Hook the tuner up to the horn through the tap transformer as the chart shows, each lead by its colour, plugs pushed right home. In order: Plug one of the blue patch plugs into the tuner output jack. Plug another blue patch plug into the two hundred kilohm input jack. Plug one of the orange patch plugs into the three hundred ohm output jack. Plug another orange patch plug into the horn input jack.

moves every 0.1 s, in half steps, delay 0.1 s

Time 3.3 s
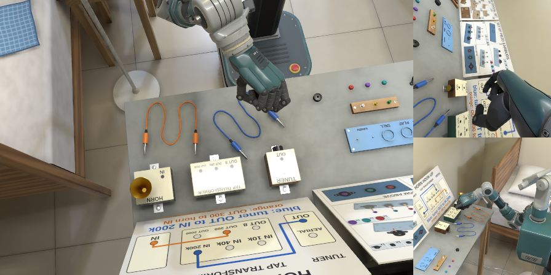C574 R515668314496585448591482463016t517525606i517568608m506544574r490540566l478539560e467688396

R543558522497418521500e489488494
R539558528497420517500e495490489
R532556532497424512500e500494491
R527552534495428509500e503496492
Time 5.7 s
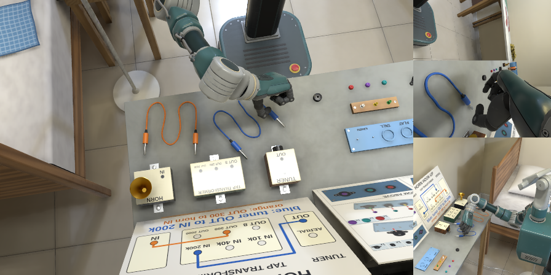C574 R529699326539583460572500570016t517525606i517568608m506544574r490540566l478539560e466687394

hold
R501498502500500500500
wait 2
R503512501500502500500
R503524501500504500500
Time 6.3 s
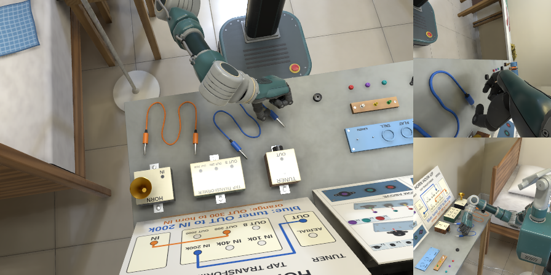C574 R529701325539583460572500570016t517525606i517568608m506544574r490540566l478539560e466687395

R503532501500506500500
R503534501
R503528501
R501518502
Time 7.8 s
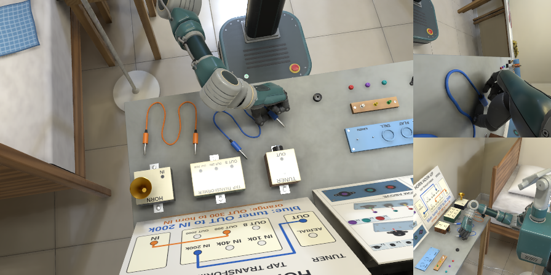C574 R529710325538583459574500567016t517525606i517568608m506544574r490540566l478539560e467690398

hold
Ri500495500
Rt500502500i501495500
R503500501i501495500
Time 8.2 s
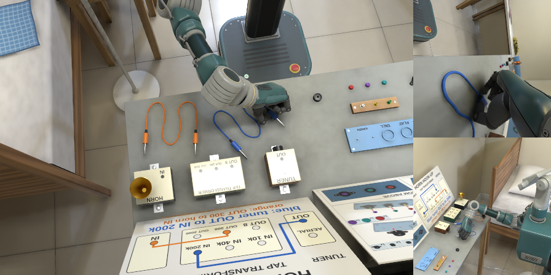C574 R530710325536583457576500565008t517530606i518563608m506543574r490540566l478539560e467690399

Rt500502500i500495500
Rt500503500i500495500
Rt500504500i500495500
Rt500501499i500499499
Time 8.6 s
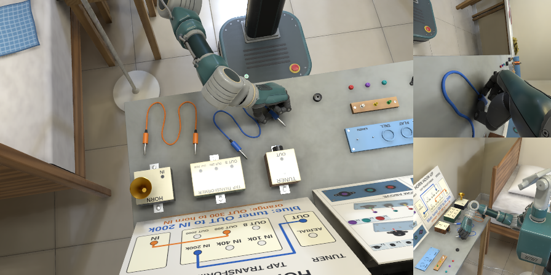C574 R530710325536583457576500565004t517532607i518558608m506543574r490540566l478539560e467690399

R500498500500502500500t501503498i501497498m500500498r500500498l500500498
R500488500503506501500t501506496i501494496m500500497r500500497l501500497
R500476500504514500500i501495497m500500497
R501470497510528498500t500503499i501495498m500500497r500500497l501501497
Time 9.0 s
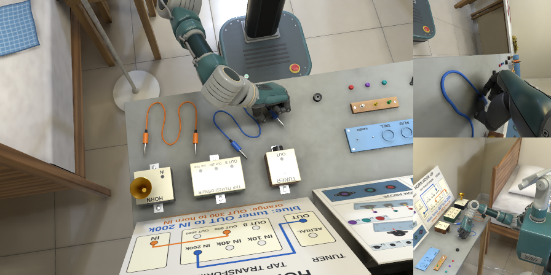C574 R530709324535584457578499562002t518533606i518558608m506544572r490540564l479539558e467690399

R498474495517542494500t500502499i501496498m500500497r500500497
R496472491524554489500m500500497l500500498
R495470489528562485500m500500497r500500497l500500498e508516518
R493468484533568481500m500500497l500500498e515518518
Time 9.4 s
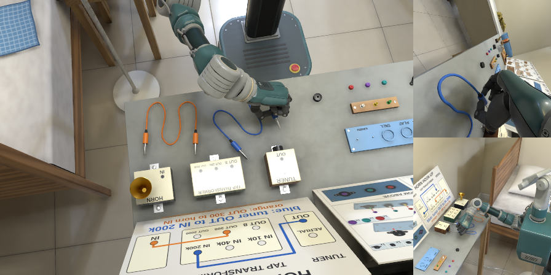C574 R529703322526588460594487532002t518533606i519558608m507544569r490540561l479540555e466691401

R489470481536570477500i501495498m500500497r500501498l500501498e515518518
R488470479536570473500t500503498r500501498
R488474479537568470500t500504498i501494497m500501498l500501498
R487474477538566467500t500505498i501493497m500501498r500501498
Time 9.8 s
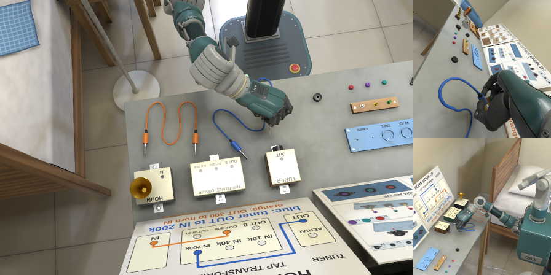C574 R526697318526593472592468476002t518534606i519558608m507544565r490541558l479540553e470695405

R487476475537566466500t500506497i501492496
R487480475536564464500t500507497m500501498l500501499e535520510
R485482476537564461500i501492495r499501499e543522507
R486482474536564459500e546520503
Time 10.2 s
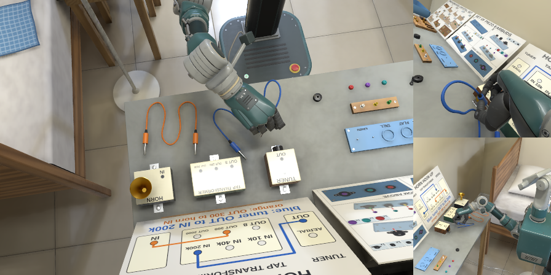C574 R523692313540590484558461429003t518534606i519558608m507545563r490542557l478541551e475699407

R486482474535562460500r499501499e547518501
R487484471534562458500e555516499
R489484470530562455500e563516498
R489488472527558457500e547512501
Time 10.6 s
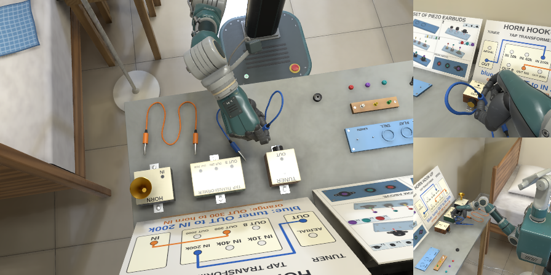C574 R520688307561578483507474404003t518533606i518558608m507545562r490543556l478542551e486703408

R493490475522554461500t501508496i502491496e528508503
R496494477517546466500t500507497i501492497e511504504
R502496481513536470500t500506497i501493497e498502505
R505498487508528479500t500504498i501495497e494500505
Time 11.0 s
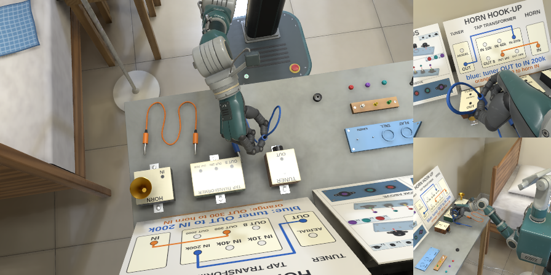C574 R519686300572562470467493406003t518533607i518557609m507545562r490543556l478542551e493705408

R507500492504520485500i501495497m500499501r500500501l501500501e506502504
R506498499503510492500m500499502l501499501
hold
R501498502
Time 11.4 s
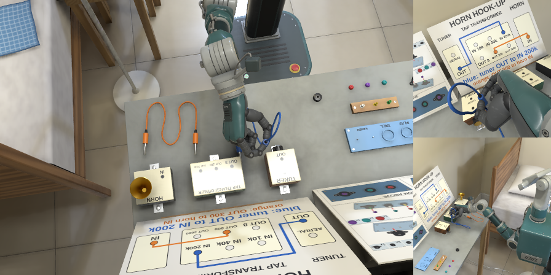C574 R520686299574556463455501411003t517533607i518558608m507545564r490542557l478541552e494705409

hold
hold
hold
hold
R517498494497500499500e494498496
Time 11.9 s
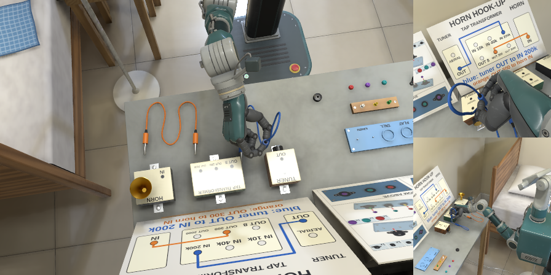C574 R520686298574556463455500410002t517533607i518558608m507544564r490542557l478541552e494705409

R534500487497500497500e492496493
R546502479497500497500e506496489
R549504478496500495500e509496485
R543508483e498496490
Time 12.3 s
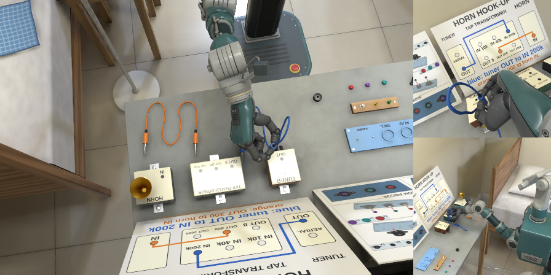C574 R526686295575554462456499410002t517533607i518558609m507544564r490542557l478541552e494705408

R528510489e496498495
R515504495497502499500e499500498
hold
hold
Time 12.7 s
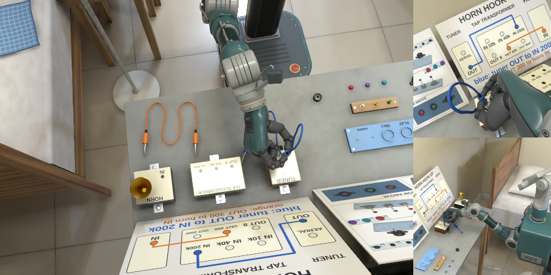C574 R532688292576552461455499411002t517533607i518558609m507544564r490542557l478541552e494704406

hold
hold
R502502504
R502504504
R501508502
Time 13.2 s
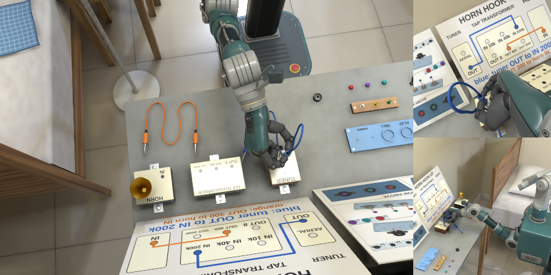C574 R532688292576552461455499411002t517533607i518558609m507544564r490542557l478541552e494704406

R501512502
R502514504
R502512504
hold
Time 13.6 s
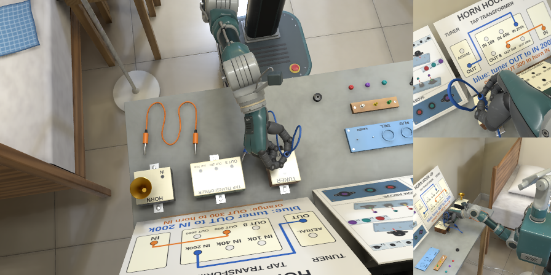C574 R532691292576552461455499411002t517533607i518558609m507544564r490542557l478541552e494705408

R503502501
hold
hold
hold
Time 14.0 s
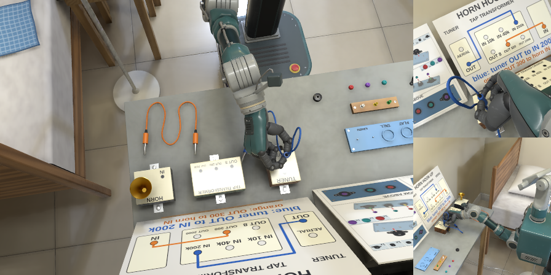C574 R533692292576552461455499411003t517534606i518558609m507544564r490542557l478541552e494705408

R499500503506500508500t500505498i501494497m500500501r500500501l500500501
R499504503511500519500t501508496i502491495
R499508503513498525500t501510495i502489494m500500499r500501500l500501500
R500512504515498524500r500501499
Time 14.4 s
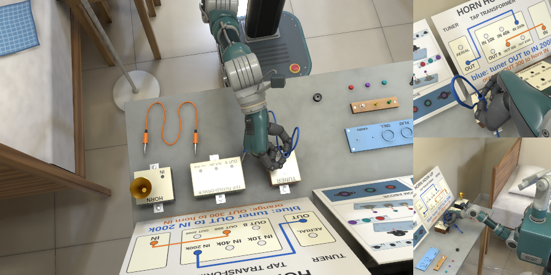C574 R532692292572558463455499411003t517533607i518558609m507544565r490542558l478541553e494704406

R500516504513500518500r500501498l500500499
R502518504508500514500t501513494i503487493l500500499
Rt501515492i503485491
R502508504503500503500t502517491i504483490m500501499
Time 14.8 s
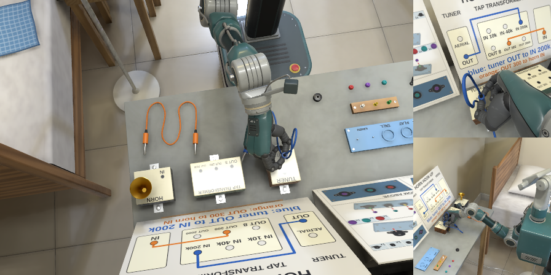C574 R532695293564570468455500411003t518533606i518558608m507544564r490543556l478542552e493702402

Rt502519489i504482488
Rt502520488i504480487
Rt502521487i505479486
R502508504
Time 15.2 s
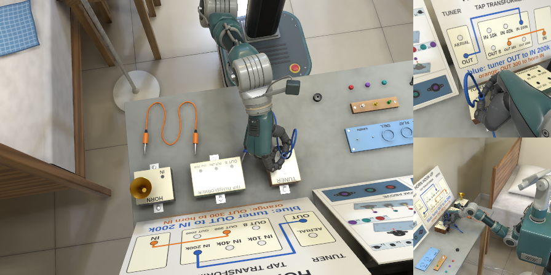C574 R532695293563571469455500411003t518533606i519557609m507545563r490543556l478542551e493702401

R502512504
R502516504
R502524504
R502532504
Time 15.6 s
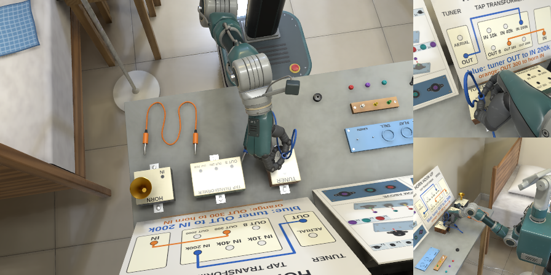C574 R532695293563571468455500411003t519533606i518557608m507545563r490543556l478542551e492702402

R502538504
R502540504
R503530503
hold
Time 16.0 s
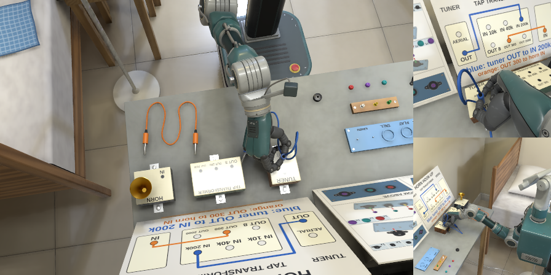C574 R531698293563571468455499411003t521533606i518557608m507545563r490543556l478542551e492703403

hold
hold
R503528503
hold
hold
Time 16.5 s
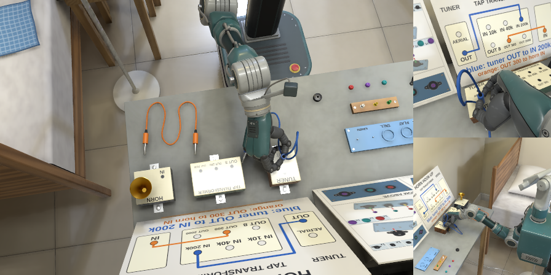C574 R531698293563571468455499411003t521533606i518557608m507545563r490543556l478542551e493703403

R506528504
hold
hold
hold
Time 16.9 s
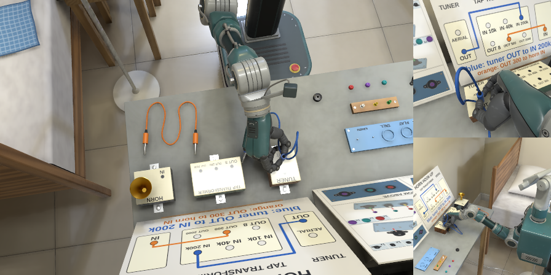C574 R531700293563571468455499411003t522533606i518557608m507545563r490543556l478542551e493703404

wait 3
R505522502
R503524503
R503526503
hold
hold
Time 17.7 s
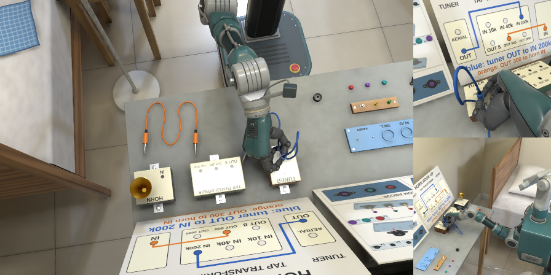C574 R531700293563571468455499411003t522534606i518557608m507545563r490543556l478542551e493703404

R503520503t499511495i502489494
R503516503t499500500i500499500
R503514503t500499500i500501500
R503512503t500498500i500502500
R505502502t500497501i500502500
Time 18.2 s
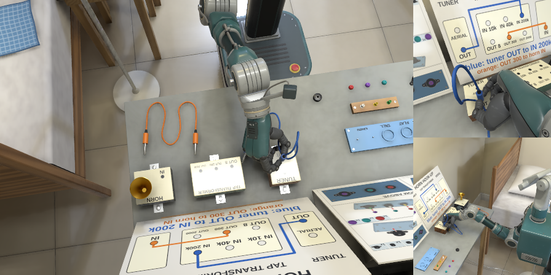C574 R531701293563572469455500411004t522533606i518558608m507545563r490543556l478542551e493703404

R505496502503500501500t500496501i499503501
R505490502t497492500i498510501m500499504r500498503l501498502
R506488504501500502500t496495500i498511500m500498507r500499503l500499503
Rt496499500i499506500m500498507r500498506l501498505
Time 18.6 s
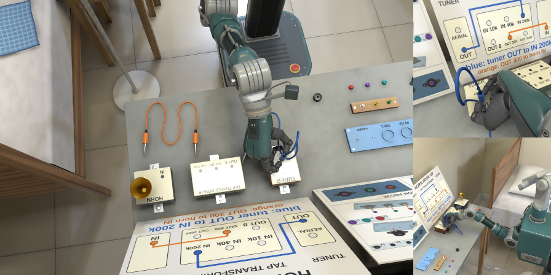C574 R532700293562572470455501411013t521526606i518564608m507545565r490542558l478541552e493703403

Ri500501500m500499507l500500504
Ri500498500m500500505
Rr500500502l500500502
Rt500503500i501497500r500499504l501499503
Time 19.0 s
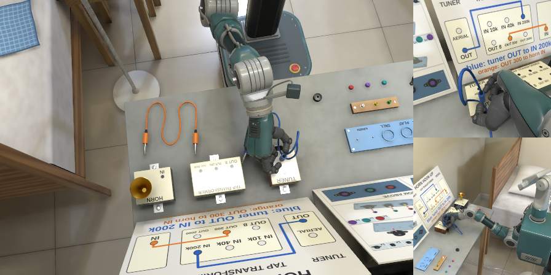C574 R532699293562573470455501411013t518527607i517567608m507543573r490541563l478540557e493703403

Rt500504500i501495500m500500501
Ri501495500
Rt500503500i500495500
Ri500495500
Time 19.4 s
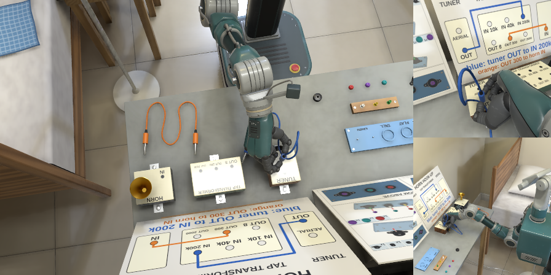C574 R532699293562573470455501411007t518531607i518562608m507543574r490540566l479539560e493703403

Rt500502500i501495500
Rt500502500i500499500
Rt500503500
Rt500502498i500496498
